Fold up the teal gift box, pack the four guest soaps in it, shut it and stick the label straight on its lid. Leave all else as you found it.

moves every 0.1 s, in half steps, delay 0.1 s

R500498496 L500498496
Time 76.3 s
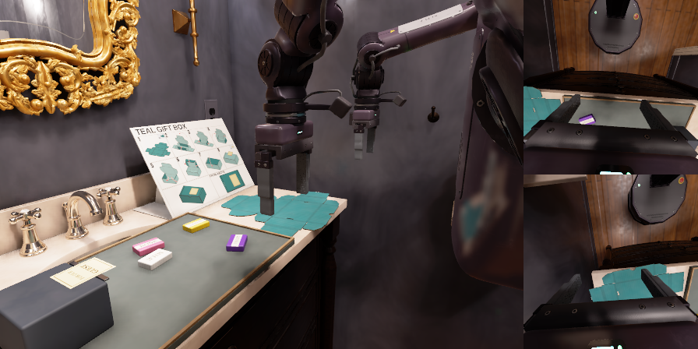C514 R575545475500600500445500416110e635456432 L511544375500600500445500416110e513433306

R500494496 L500496496
R500484498e496486502 L500486498e500488504
R500470498e496472504 L502472498e499474506
R502460496e496462504 L502460496e500462504
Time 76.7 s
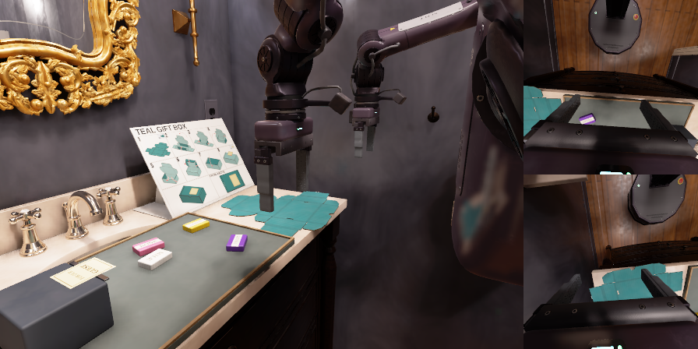C514 R575543475500600500445500416110e634455432 L511542375500600500445500416110e514432306

R502450496e496458502 L501452494e500458500
R502448496e496456500 L500448496e502458500
R500454496e496458502 L500454498e502460502
R500458496e496460504 L500458498e499462506
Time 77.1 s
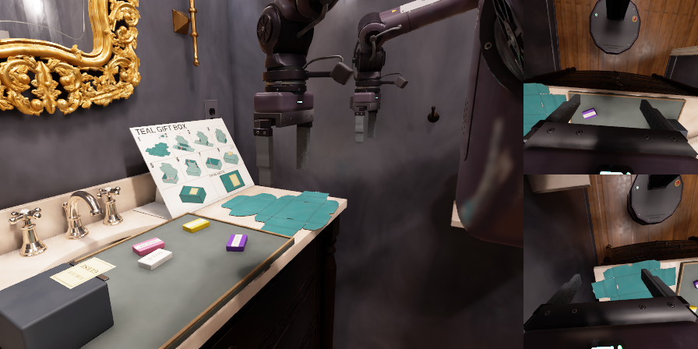C514 R575531475500600500445500416110e635443431 L511531375500600500445500416110e514421305

R500460496e496460504 L500460498e497462506
R502458496e496460504 L502460498e499462506
R502458496e496460502 L502460496e500462504
R500460496e496460504 L501460494e500462504
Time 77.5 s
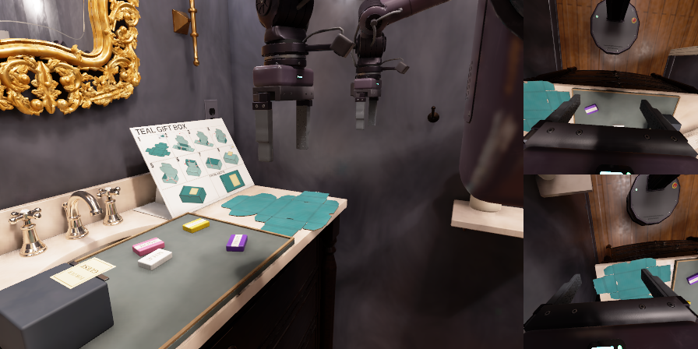C514 R575522475500600500445500416110e635434431 L511522375500600500445500416110e514412305

R500458496e496460504 L500458496e500460504
R500458496e496460504 L500460496e499462506
R502458496e496460504 L500460498e499462506
R502460496e496460504 L500460496e499462506
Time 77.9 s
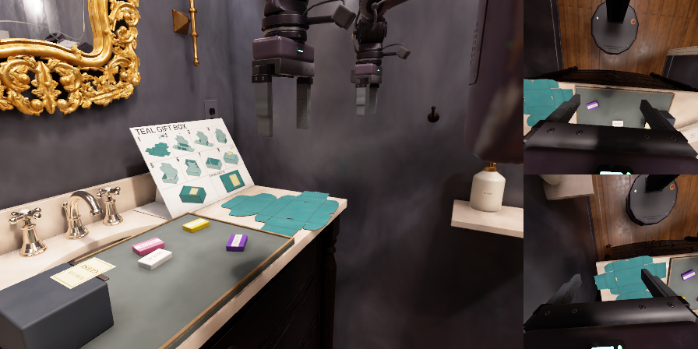C514 R575515475500600500445500416110e635427431 L511514375500600500445500416110e514405305

R500466496e495462506 L500466496e497464510
R500478496e495474508 L500480496e495474512
Re495490506
hold
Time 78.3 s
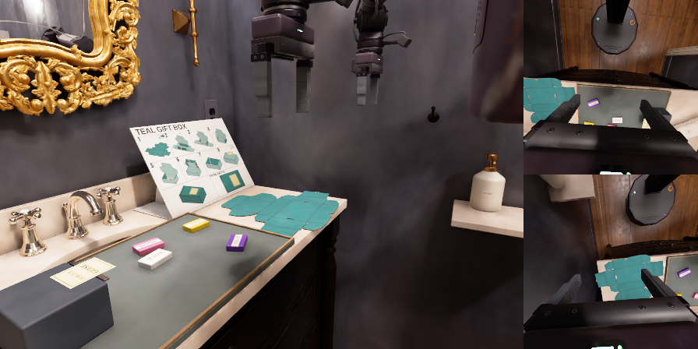C514 R575509475500600500445500416110e635420432 L511508375500600500445500416110e513397306

hold
hold
L502496496
R501502494500496504500 L502500498502496498500
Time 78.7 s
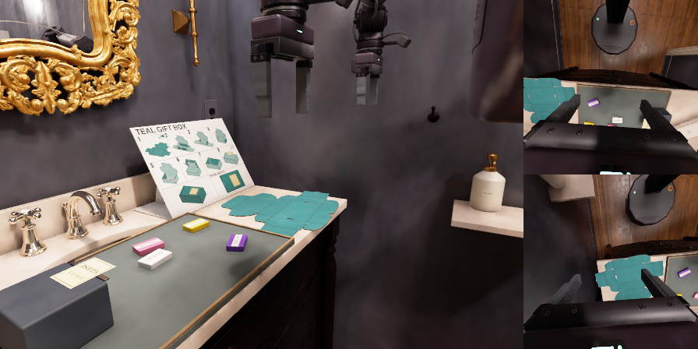C514 R575509475500600500445500416110e635420432 L511508375500600500445500416110e513397306

R499522492493480511500 L503512510509482495500
R493542487486462521500 L502524522515466489500
R484560482483448533500 L499534534520452484500
R474570474484438543500e529554517 L497540538522442480500
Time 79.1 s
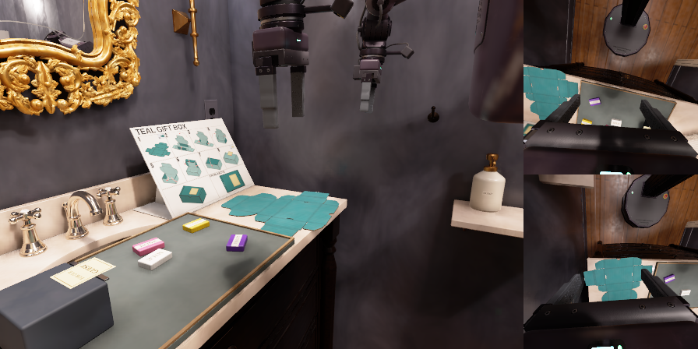C514 R574516473489599491464488408110e638424433 L511512379505600508462509408110e508400306

R465572465488432547500e520552518 L495540534520436478500
R458568456494430550500e510554521 L492540525518434478500
R449566447499432554500e504558522 L488540521516434477500
R441560442503434556500 L484542519514434475500e431570486
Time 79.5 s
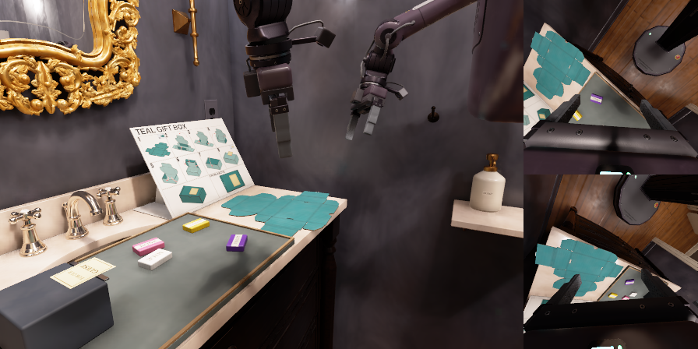C514 R564534464462587468528478407110e643439438 L509523388513595529519526405110e490413304

R435556436507434559500 L481544514512434475500e433574484
R432552432513436561500 L475546508510432475500
R428546427516438564500 L474548502508432475500
R427540421518438566500 L474550496506432474500e456574478
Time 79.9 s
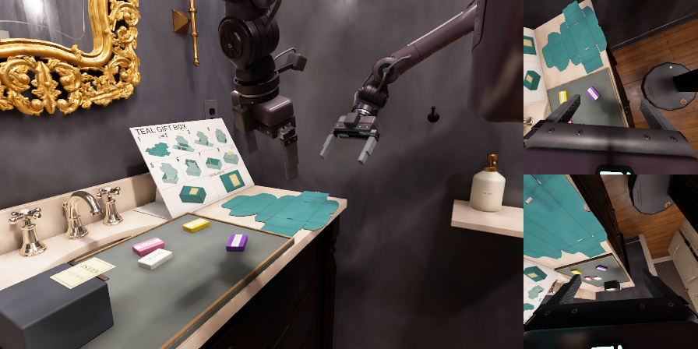C514 R548546450446568450573509433110e641457443 L503534390513589543568524430110e478428300

R427532415522442566500e484656501 L471554487504430476500e458580474
R426526407524442568500e464626497 L468558481504430476500e463588469
R424520403526444571500 L466560473502430476500e471584467
R430516407526450567500 L467558469502434478500
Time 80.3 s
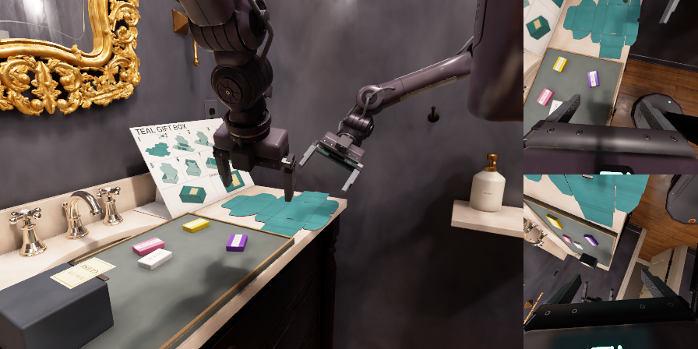C514 R534552433441550436579552468110e638480443 L498545388505587550595512470110e471442294

R448510425523460554500 L475548470501448484500
R469504447517472540500 L484534474501462490500
R485500469508484523500 L493518485501478494500
R495500488503494510500 L499506492500492498500
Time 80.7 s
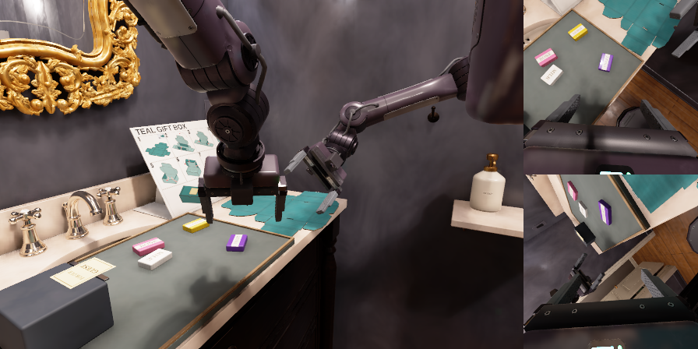C514 R523554418444537426558581497110e628494443 L492555382496586551600500507110e468454289

hold
R502498496
hold
hold
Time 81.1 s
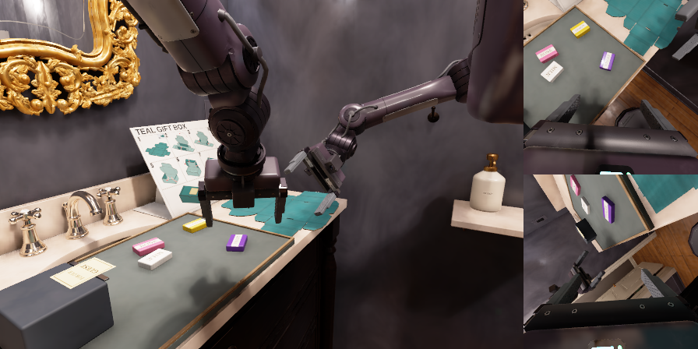C514 R523554418444537426557582498110e628494442 L492555382496586550600500508110e468454288

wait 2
R502496496 L502498496
R503496494
hold
L500498496
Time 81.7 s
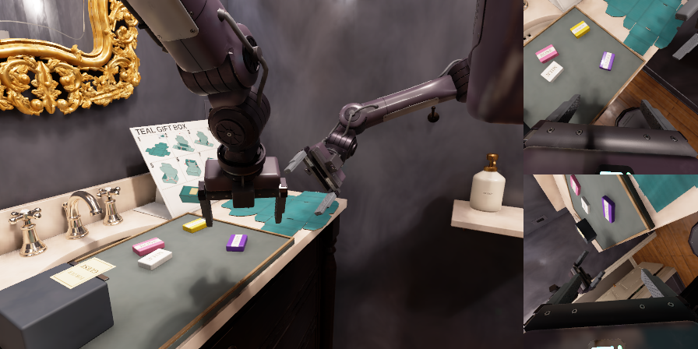C514 R523554418444537426557582498110e628494442 L492555382496586550600500507110e468454288

hold
hold
B502500495
B508499484
B515499469
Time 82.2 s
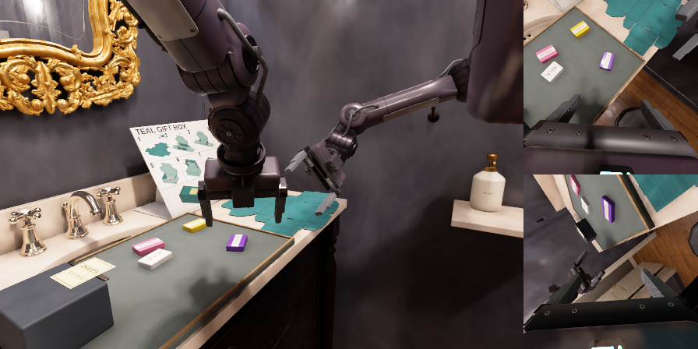C514 R524554419443537427557582497110e629494442 L492555383497586551600500506110e466454291

B521498455
B526497444
B530496436
B532496430
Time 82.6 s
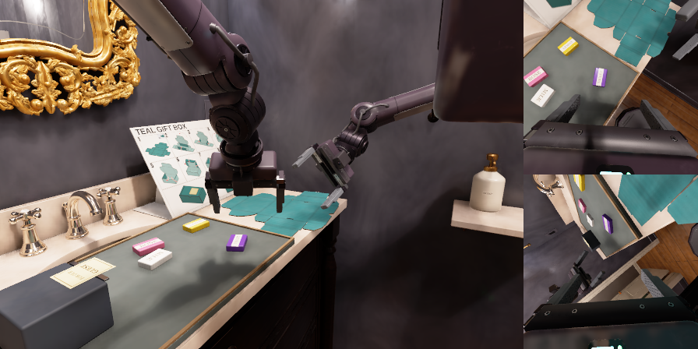C514 R530554431435537434556582490110e637494442 L494555399503586551600500494110e458454310

B533496428
B532496430
B530496434
B526496442
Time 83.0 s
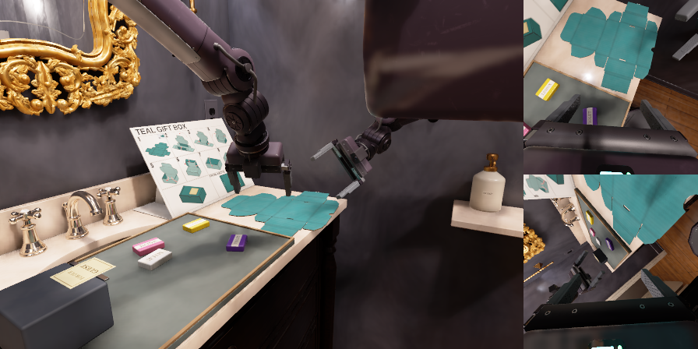C514 R546554453421537452552582477110e654494437 L504555431515586548596500471110e447454357

B522497452
L501498494500500500500 B516498465
B510500479
hold
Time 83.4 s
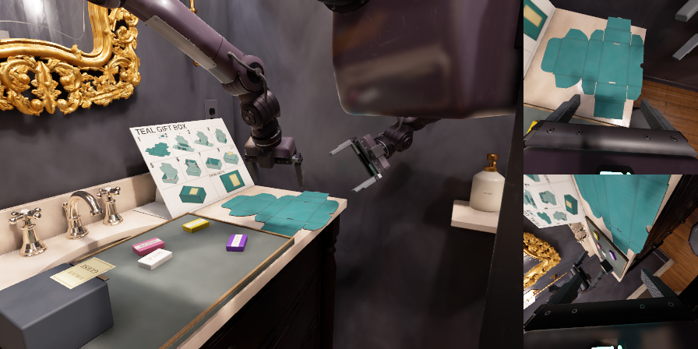C514 R557554463415537462549582470110e661494434 L512555447521586546591500459110e446454376

hold
hold
hold
hold
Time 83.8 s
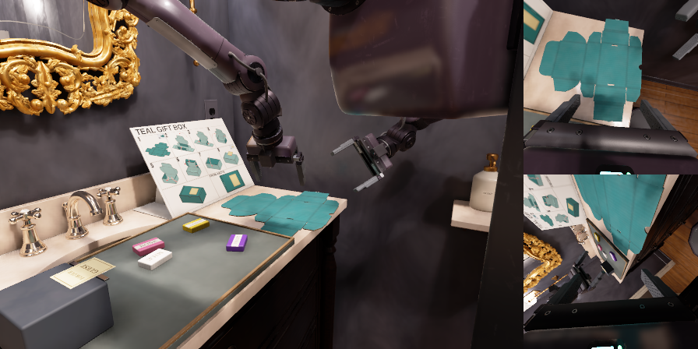C514 R558554463415537463549582470110e661494433 L513555447521586546591500458110e446454377

hold
hold
hold
hold
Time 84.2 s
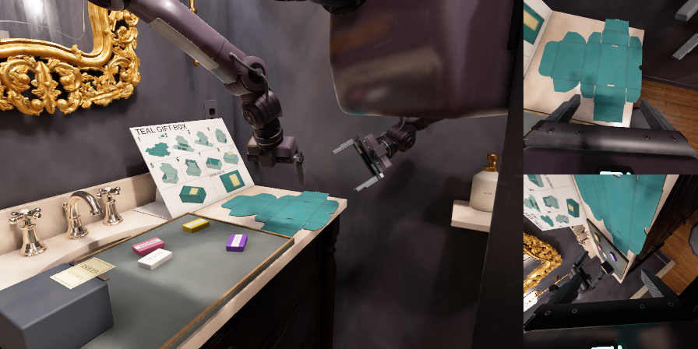C514 R558554464415537463549582470110e661494434 L513555448521586546591500458110e446454378

R504520496507500509460 L497522492490500505500
R508544499512500519460 L495548490475502512500
R512562499516502526460 L495564488466502517500
R516572499518502528500 L493572485462502519500
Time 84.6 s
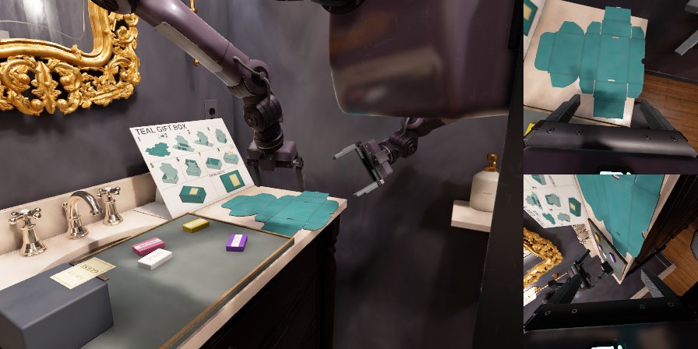C514 R559560464411531465540588475105e659498433 L512562446517592534590500457110e452456387

R518574498519502530460 L491574483460502521500
R514572497521502530460 L490574481462500521500
R509572495521502532466 L491574483471500515500
R501568494521502534500 L495570488481500508500
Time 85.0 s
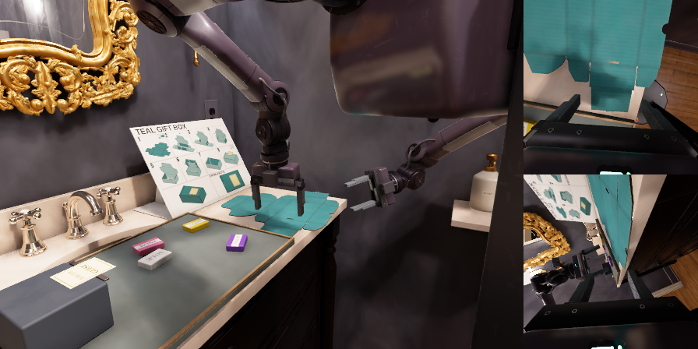C514 R563577464406514470518598488047e650508434 L511579443503600506590500456110e467464400

R495548493520500526500 L497548494
R491526493515500517500 L496524496
R495510493507500509500 L498508496
L500506496500500500500
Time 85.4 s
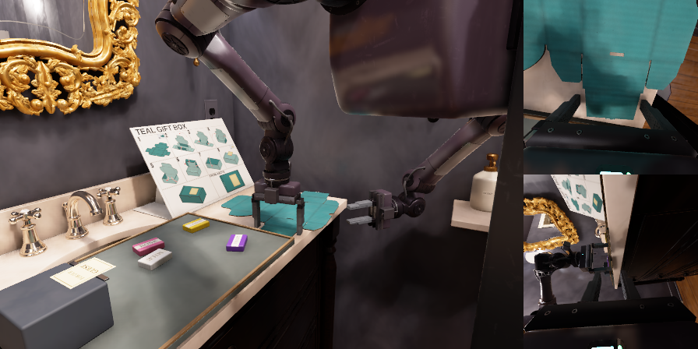C514 R562587463404501470501600500035e640513436 L510587442500600500590500456110e470468402

hold
hold
hold
hold
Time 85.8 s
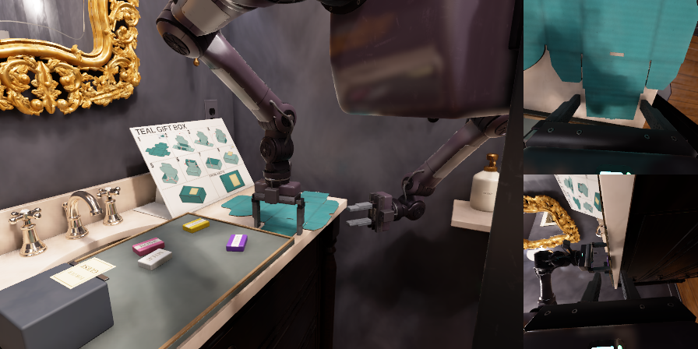C514 R562587463404500470500600500035e639514436 L510587442500600500590500456110e470469402

L500506496500500500484
hold
hold
hold
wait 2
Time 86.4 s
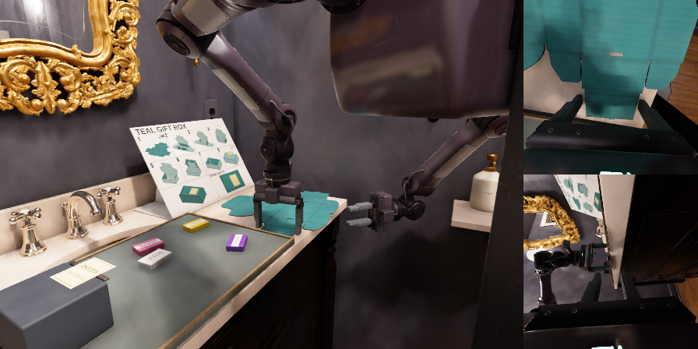C514 R562587463404500470500600500035e639514436 L510587442500600500590500456096e470469402

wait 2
L500504496
L501500494
R494498495 L503498494500502500500
R489498493 L507498491500506500500e508494505
R483498492 L513498489502508500500
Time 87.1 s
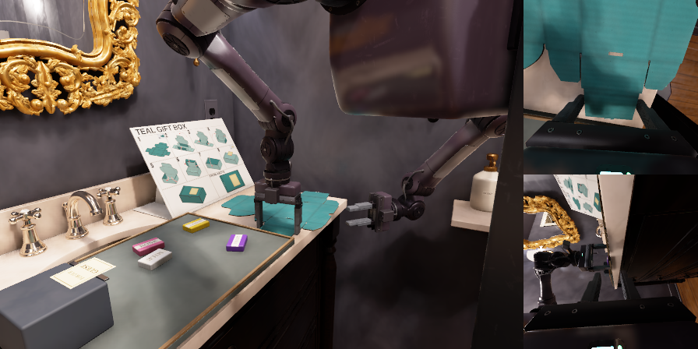C514 R561587463404500470500600500035e639514436 L511587442500600500589500455096e471468402

R477496492 L515498487502508500500
R475496490 L515498489500510500500
R475498490 L515500489500510500500
R479496492 L513500491500508500500
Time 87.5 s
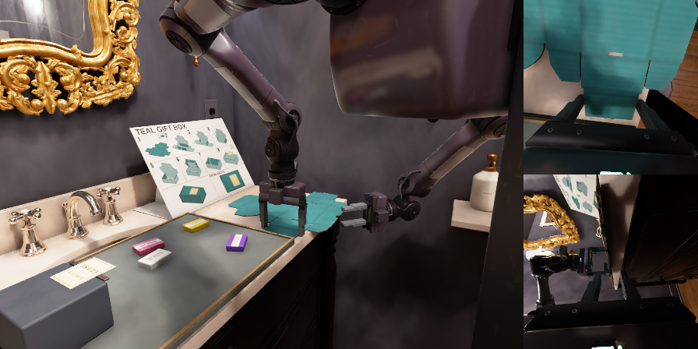C514 R557587462404500470500600500035e638515435 L513587440500600500587500450096e472468403

R483496492 L511498491500508500500
R491498493 L507498493
hold
hold
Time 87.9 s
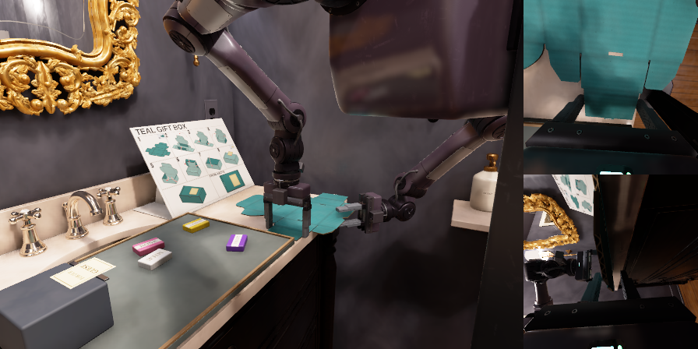C514 R553587461404500470500600500035e638516435 L516587439500600500584500446096e473467404

L500500498
hold
R498498496500500500465 L500498498500500500514
L500496498
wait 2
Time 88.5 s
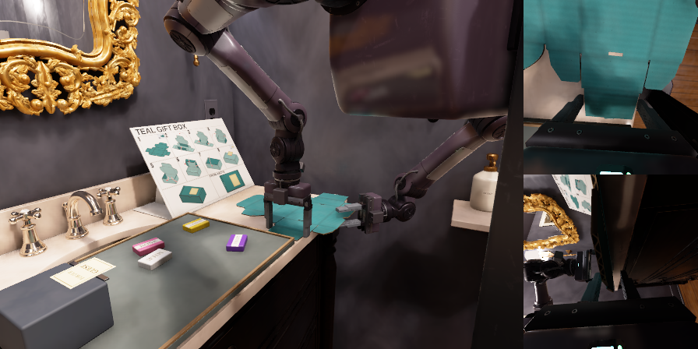C514 R553587461404500470500600500035e638516435 L516587439500600500584500446105e473467404

L498498496
hold
L496480498500500498500
L496448500502500496500
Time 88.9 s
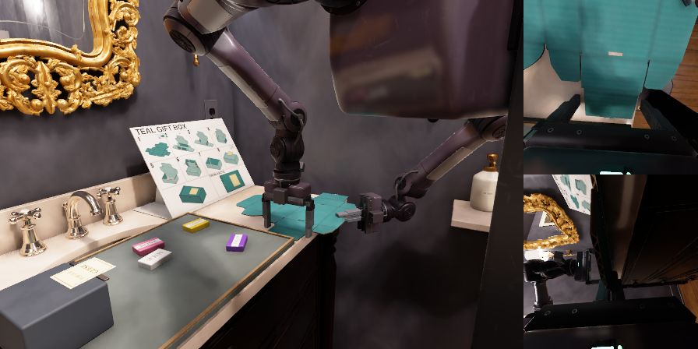C514 R553587461404500470500600500003e638516435 L516586439500600500584500446110e473467404

L482426504503496484500
L459418512507488463500
L442414519511484447500
L432416522514482439500
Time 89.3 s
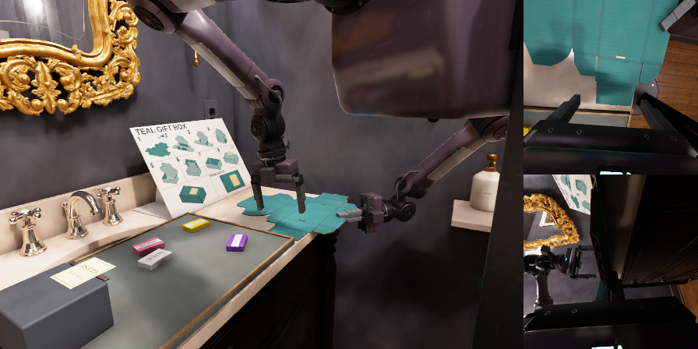C514 R554587461404500470500600500003e638516435 L510570442519598505586486450110e460459395

R498484498 L431416526514482435500
R502458498 L431416528514482435500
R502424498 L433416528514482437500e459518418
R502392496500502502500 L433416528514482439500e472528435
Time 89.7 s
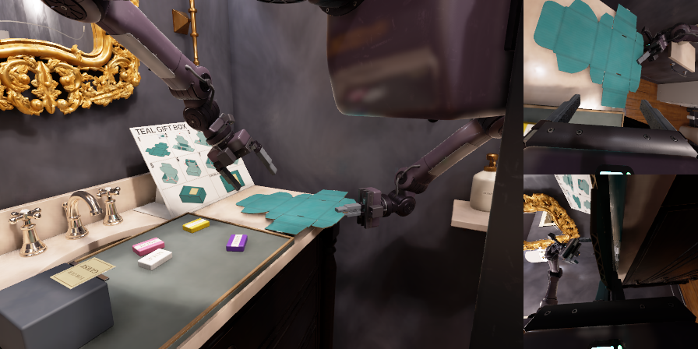C514 R553581461404501471501600500003e641514434 L495552448560578520577451458110e441460369

R497378492 L437424527510480435500e484546450
R484382482500504502500 L443440527500478430500e494566475
R472402475500508502500 L461472527485480426500
R468434471500510502500 L488512525469482425500
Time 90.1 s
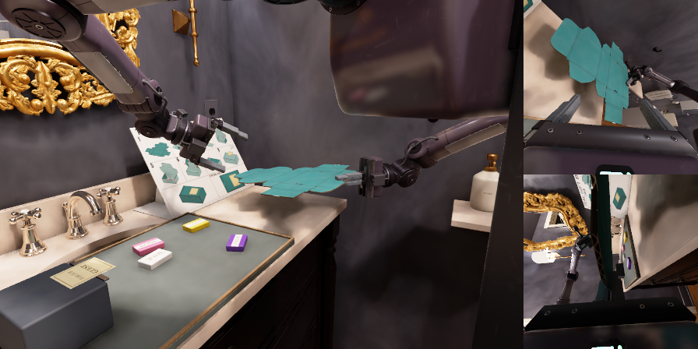C514 R550554457403501474501600500003e660506424 L481537455587534534545416469110e437473358

R472462475500508502500 L522542528458486428500
R482482482500506502500 L551556533456488434500
R491494489 L577550537466492453500
R499498494 L597534537484496478500
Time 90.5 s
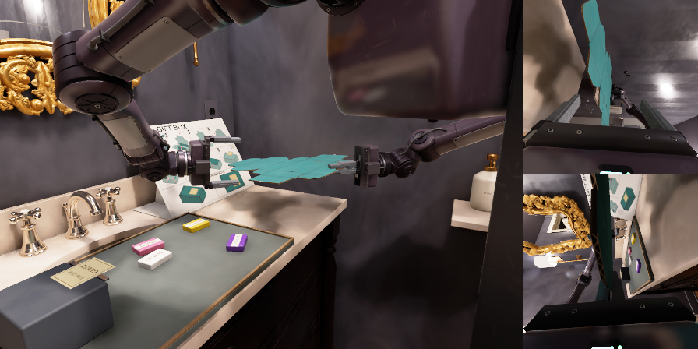C514 R545549454402500479500600500003e663506420 L487546461593504537506400496110e445492364

L591518532495498493500
L562508520
L531504509
R498498496
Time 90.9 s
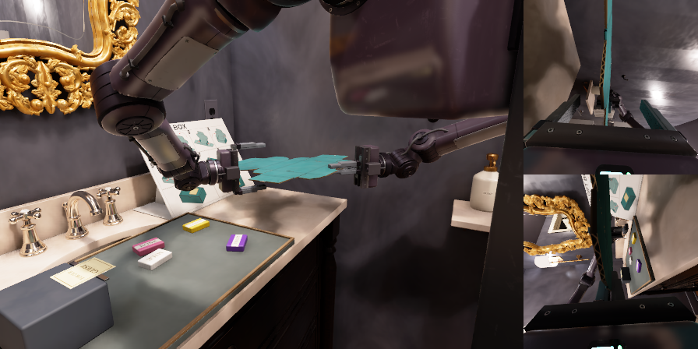C514 R545549454402500479500600500003e663506419 L504549468593500538500400500110e452501370

hold
hold
hold
L502498496500500500460
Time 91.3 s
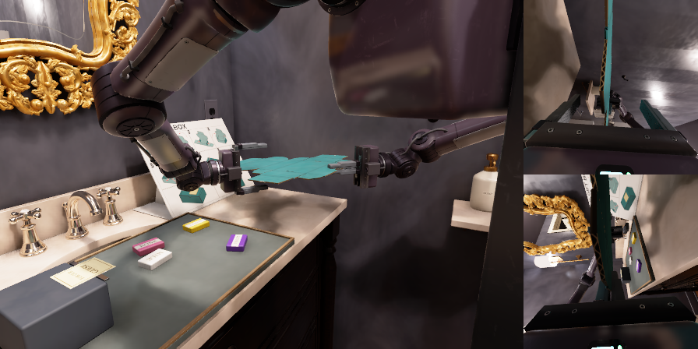C514 R545549454402500479500600500003e663506419 L504549468593500538500400500110e453501370

L502498498500500500460
L500498498500500500460
L498498496502500500460
L498498496502500500460
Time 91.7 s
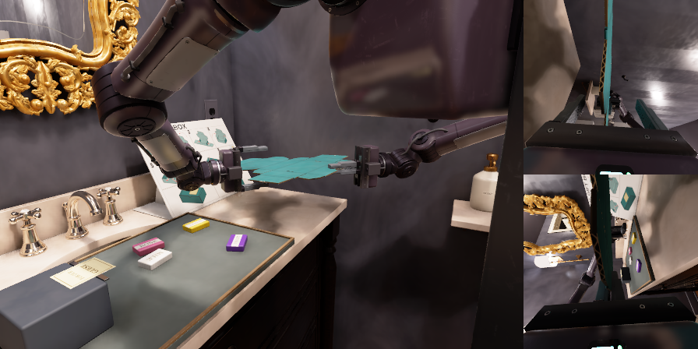C514 R545549454402500479500600500003e663506419 L504549468593500538500400500079e453501370

L500498496500500500460
L500498498500500500460
L500498498500500500460
L500498496500500500464
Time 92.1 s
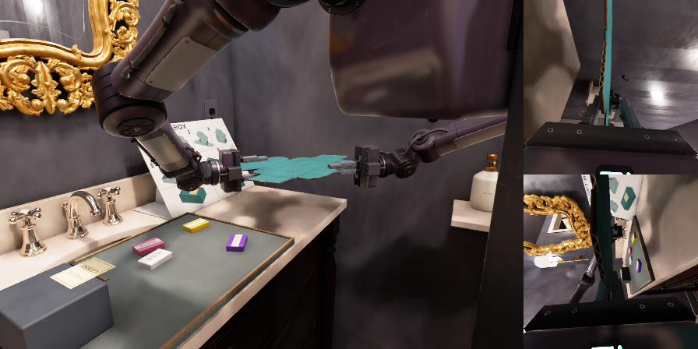C514 R545549454402500479500600500003e663506419 L504549468593500538500400500029e453501370

L500498496
hold
hold
R500498498500502500500 L500496500505502507500
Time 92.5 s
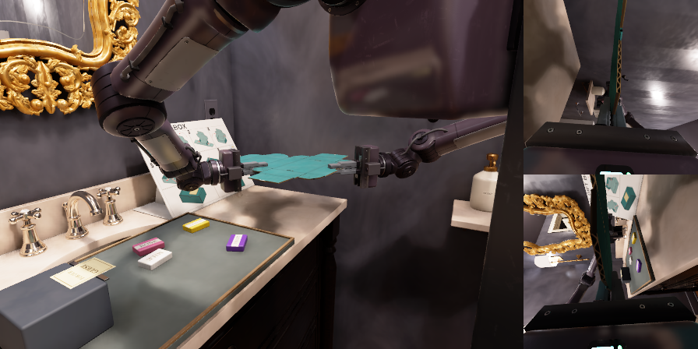C514 R545549454402500479500600500003e663506419 L504549468593500538500400500002e453501370

R498498500500504498500 L502492504513504515500
R495498506497506494500e497508494 L503488512524504528500
R495498510491508489500 L502486518535506539500
R491500513487510485500 L504486524542510548500
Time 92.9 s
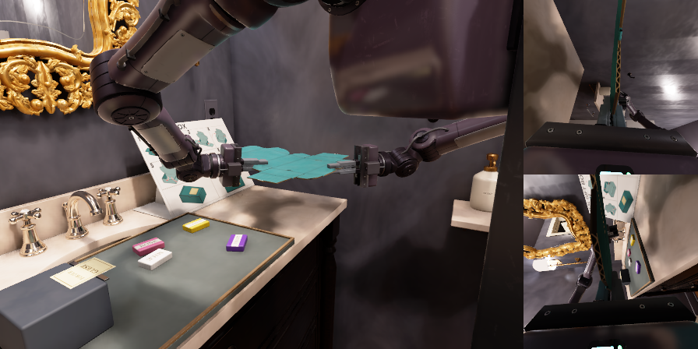C514 R545549455402503482503600498003e663507418 L504548470593510535515402487002e451497372

R488504517482512482500 L505492529547512552500
R488510521478514478500 L507502529551514555500
R486520523474514476500 L509512529553514553500
R486532521472514473500 L512526525554514551500
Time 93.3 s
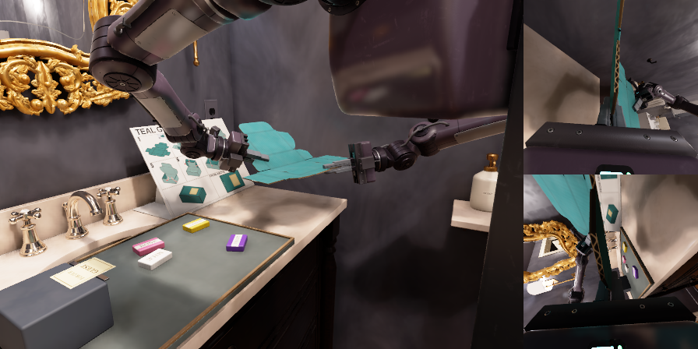C514 R542551459402515490517597482003e663507417 L505547477588533535547426452002e450484379

R486542521472512473500 L512538519556512549500
R486552517472510473500 L513550511556510547500
R489562511472508475500 L514560501556508547500
R491568505472504475500 L515566491556504545500
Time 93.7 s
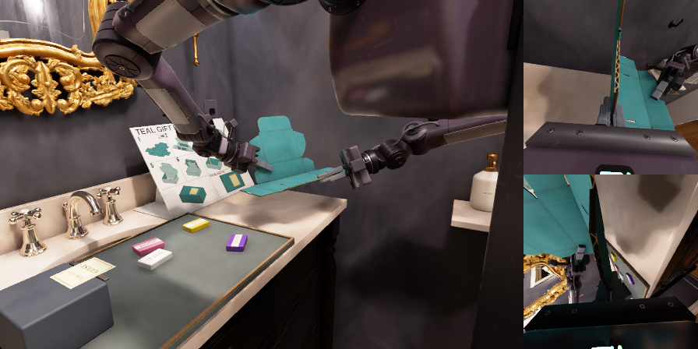C514 R540561464405532494531587461003e659510419 L507557481575548545561473426002e451479382

R494568501472502473500 L514572483556502543500
R494564499472500475500 L514570481551500541500
R494558499474500478500 L512564483543500536500
R494546499478500480500 L509550487534500527500e515548491
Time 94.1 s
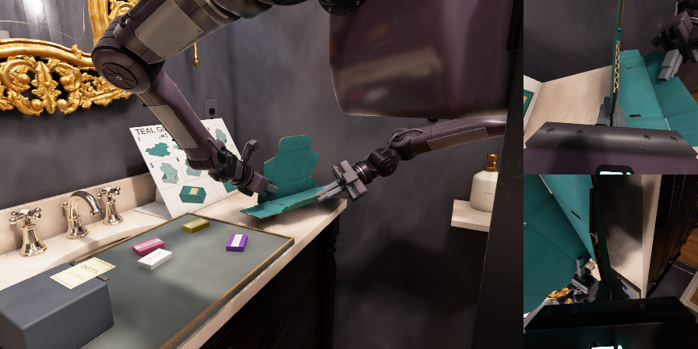C514 R539575466412545486544570444003e651514425 L510572479560548564561524425002e451484381

R496532500482500482500 L507534491521500516500e511542489
R496518498487500487500 L505518494511500509500e509526495
hold
hold
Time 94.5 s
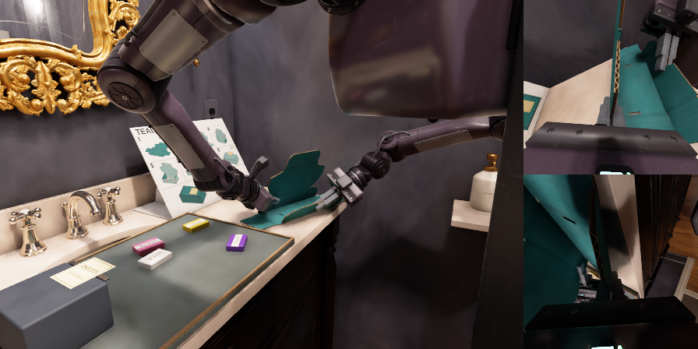C514 R538581466417552480551558436003e645516429 L511579478555545571557541429002e453492379

hold
R498498498489500489500 L500498502483500488540
R496496502478500480500 L495496506468500475540
R491496505464500471500 L491496511455500466540
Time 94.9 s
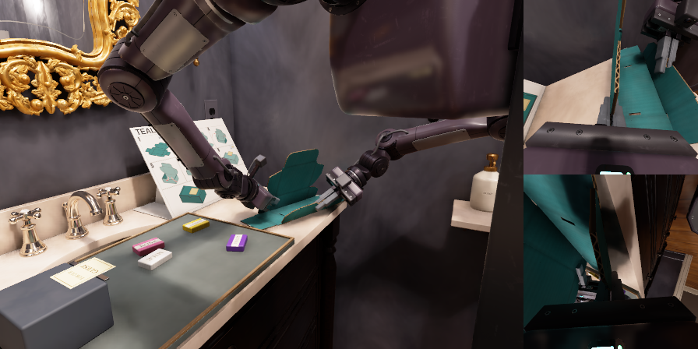C514 R538581466420555476554549432003e642515432 L510578478559547565560527425002e453491380

R489496507453498462500 L489498513449500461540
R487496509450498457500 L489500513449500461540
R487496507450498457500e378454581 L489500511453500464540
R494496501461498466500e393450569 L493496505468500475540
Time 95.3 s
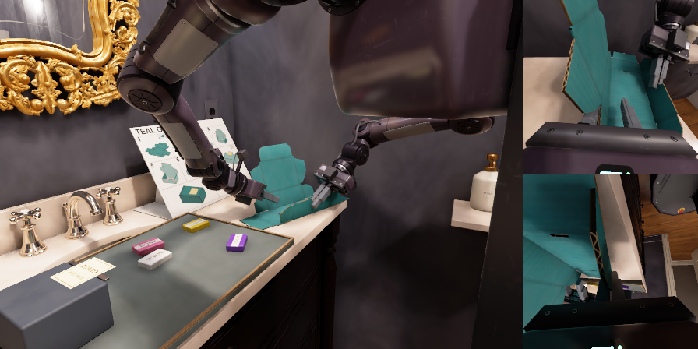C514 R536580469435563458562511422003e629513442 L508579481572550548562485423043e457493384

R500498498476496478500 L500492500483500486540
R503498492485496487500 L500488496493500493540
R501498492487498489500e438472523 L503490494494500495530
R499500492487500489500e434468522 L503494494492500495500
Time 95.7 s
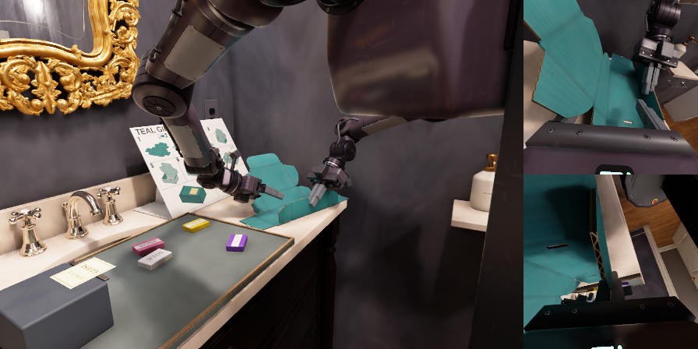C514 R535580470445563446563488423003e613506451 L508578482577547542559468426101e462495387

R498500498487500489500e424464517 L500494496493500493500
R497502492485498489500e411462510 L500496496493500493500
R498502496487500489500e401466503 L500496496493500493500
R496502504491502489500 L503492492494500495500
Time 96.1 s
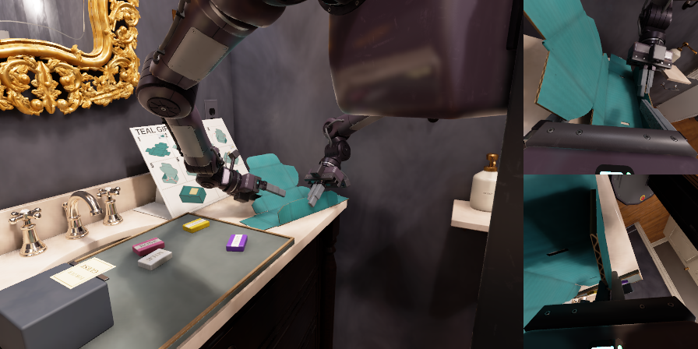C514 R534580470450561438561473425003e594497455 L508577482580546539557460428110e463495388

R496500504491500487500 L509490485496500498500
R498502500487500487500 L514488483496500498500
R502500496485500487500 L514486483496500498500
R505498494491500489500 L522486480498502502500
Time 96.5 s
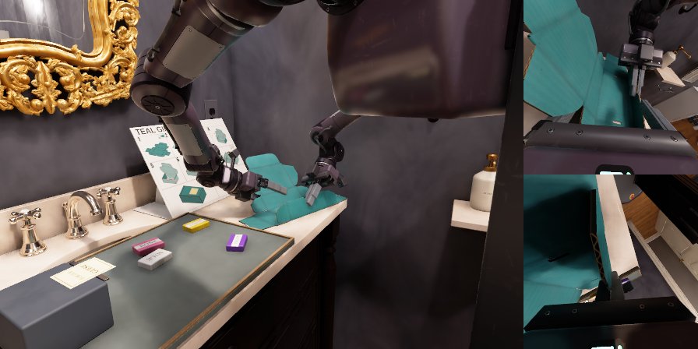C514 R534581472455558432558461428003e585493454 L510575479581545537557457430110e460494386

R503498492497498494500 L526488474501502508500
R503498492502500500500 L527500472511502515500
R503500490506500505500 L520512476520500518500
R503500488511500509500e525502508 L516520479524500518500
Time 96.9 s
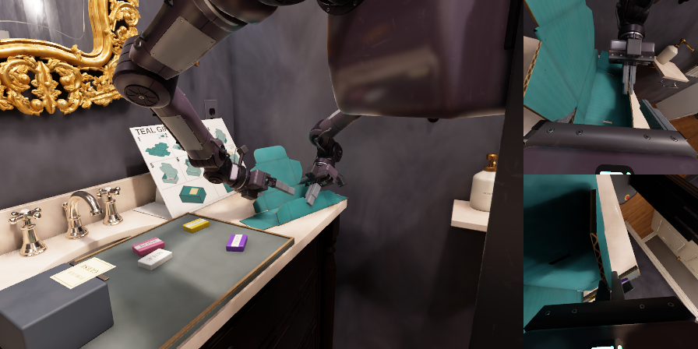C514 R534581472456559432558460429003e585493454 L515574475577550539559465427110e456490384

R505500484517500512500e557504515 L512522483524502518500
R505500484519500514500e589512514 L511526485520502518500
R507498489519500516500e602516507 L511526489519500516500
R507498491517502516500e585516498 L507526491517500514500
